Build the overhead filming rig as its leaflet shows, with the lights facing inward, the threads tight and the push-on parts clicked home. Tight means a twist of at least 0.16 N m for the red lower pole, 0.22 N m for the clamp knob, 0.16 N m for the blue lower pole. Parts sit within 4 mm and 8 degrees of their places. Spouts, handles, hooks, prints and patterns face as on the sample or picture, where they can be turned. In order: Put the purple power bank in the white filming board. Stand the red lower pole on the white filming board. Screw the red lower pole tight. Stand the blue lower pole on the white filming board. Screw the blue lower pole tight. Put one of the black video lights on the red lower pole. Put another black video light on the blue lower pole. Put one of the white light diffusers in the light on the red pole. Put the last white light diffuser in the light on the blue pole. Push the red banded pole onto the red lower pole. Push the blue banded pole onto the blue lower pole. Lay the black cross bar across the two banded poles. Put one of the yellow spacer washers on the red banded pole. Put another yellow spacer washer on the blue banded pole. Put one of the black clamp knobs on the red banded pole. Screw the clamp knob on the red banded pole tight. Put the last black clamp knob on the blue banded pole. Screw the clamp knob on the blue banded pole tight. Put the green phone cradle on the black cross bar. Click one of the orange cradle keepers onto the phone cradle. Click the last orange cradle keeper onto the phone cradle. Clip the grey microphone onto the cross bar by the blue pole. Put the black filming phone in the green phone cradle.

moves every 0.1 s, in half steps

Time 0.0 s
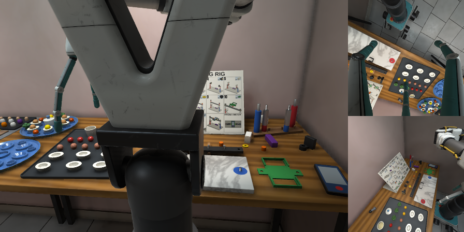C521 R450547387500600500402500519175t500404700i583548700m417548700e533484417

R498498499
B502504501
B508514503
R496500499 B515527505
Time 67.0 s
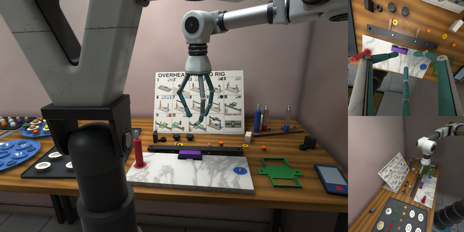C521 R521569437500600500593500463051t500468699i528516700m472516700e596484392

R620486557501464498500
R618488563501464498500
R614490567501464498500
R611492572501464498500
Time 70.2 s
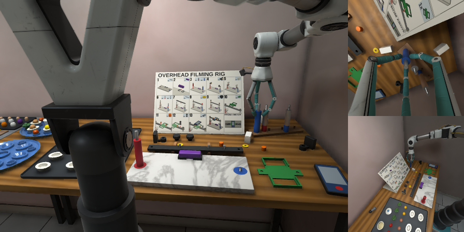C521 R588587484500600501591499541025t500481700i516509700m482510699e593489397

Rt500499500i499500499m504498500
Rt500499500m504498500
Rt500505499i493496498m504497499
Rt500511497i486492496m510494496
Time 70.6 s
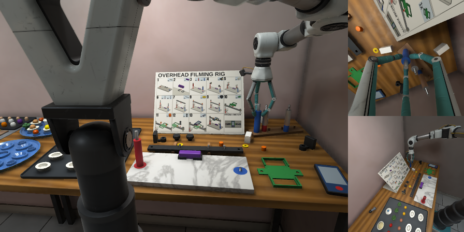C521 R588587484500600501591499541023t500482700i515509700m485509700e593489397

Rt500512496i485491495m512493495
hold
Rt500510497
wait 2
R498482499
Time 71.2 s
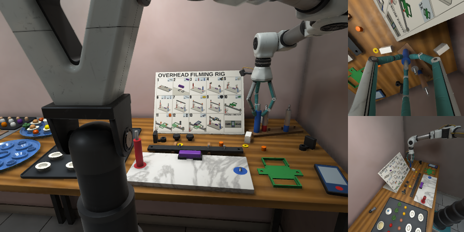C521 R588587484500600501591499541021t500483699i514509700m485509699e593489397

R495466496500496500500
R484448485500484500500
R465442469500470500500
R439450448500456500500i485491494m514493495
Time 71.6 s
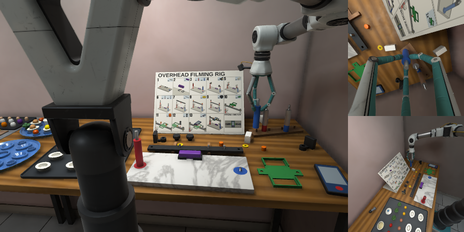C521 R585580482500600501586499551021t500483699i514509700m485509699e594486395

R416464428500448500500t500512496i483490493m515492494e526480452
R402480415500444500500t500513496i481490493m517491494e524484451
R398486409500442500500i480489492m518490493e521484455
R401488405499442502500t500513496
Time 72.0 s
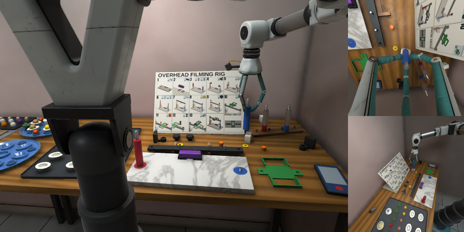C521 R571577470501600502568498573020t500484699i514509700m485509699e599483386

R409490398497442500500m518491493
R421492389497440500500
R432494380499440502500
R446496375499440502500
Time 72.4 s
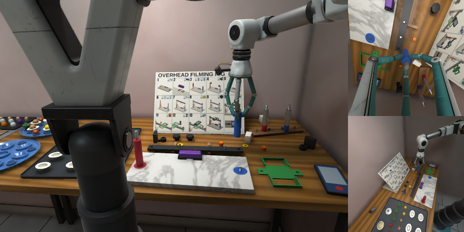C521 R556576449500600502534499594020t500484699i514509700m485509699e602481377

R459496370500440500500
R470496369500442500500
R479498367500444500500
R484500366498446499500
